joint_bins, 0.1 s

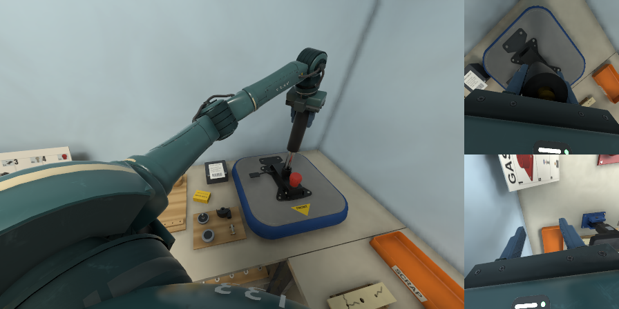R joints 84 67 -64 56 -104 105 109, 466 -592 337, -1 0 -100, -85 53 1, 62. L joints 89 19 -58 51 -120 95 23, 678 200 400, 34 -1 -94, -4 -100 -1, 49. Torso joints 505. Base. Head 40 37. Camera 98 56 647, 62 51 -60, 64 -77 0

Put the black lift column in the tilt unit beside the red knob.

128 128 128 128 128 128 128 144 127 129 128 129 128 127 128 91 128 128 128 128 128 128
